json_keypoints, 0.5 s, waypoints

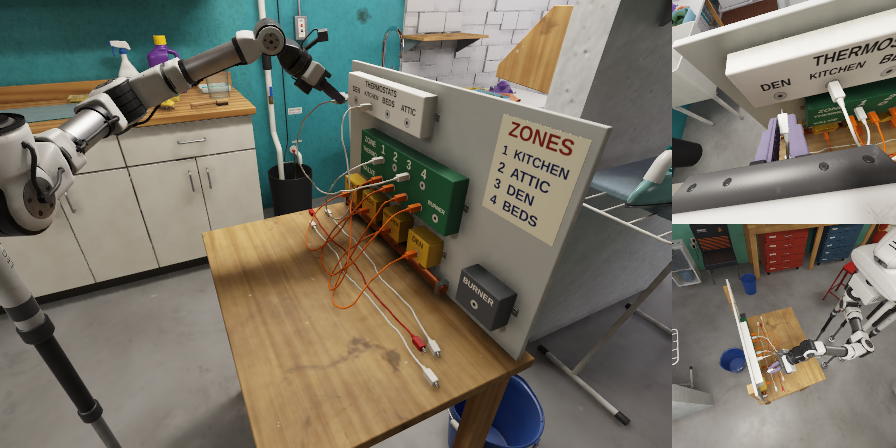R 894 278 375, 75 1 -66, 1 -100 0, 13. Base. Camera 494 -615 585, 34 78 -52, 91 -40 0
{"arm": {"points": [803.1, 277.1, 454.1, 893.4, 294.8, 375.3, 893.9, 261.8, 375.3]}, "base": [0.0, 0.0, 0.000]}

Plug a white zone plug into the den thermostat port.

{"arm": {"points": [810.1, 276.0, 453.0, 900.7, 287.4, 374.5, 901.0, 267.4, 374.5]}, "base": [0.2, 0.0, 0.000]}
